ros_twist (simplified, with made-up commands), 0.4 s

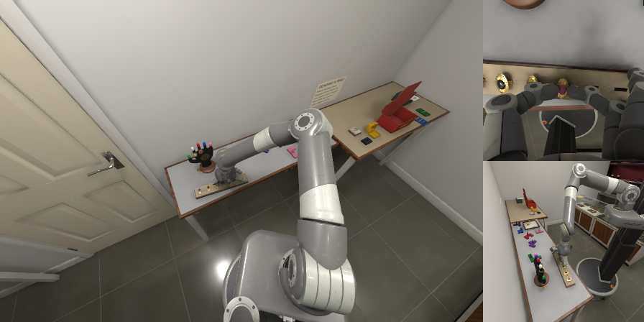R 477 365 39, 10 11 -99, 53 -85 -4, 12, tips 0 -20 159, 30 108 170, 0 15 160, -30 112 167. Camera 11 171 952, 57 12 -82, 20 -98 0

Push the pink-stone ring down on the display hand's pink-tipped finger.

twist: {linear: {x: 0.005, y: 0.005, z: 0.093}, angular: {x: 0.06, y: -0.08, z: 0.00}}
gripper: {position: 0.000}
thumb: {thumb_x: 0.000, thumb_y: 0.000, thumb_z: 0.000}
index: {index_x: 0.000, index_y: -0.016, index_z: 0.011}
middle: {middle_x: 0.000, middle_y: 0.000, middle_z: 0.000}
ring: {ring_x: 0.000, ring_y: -0.022, ring_z: 0.013}
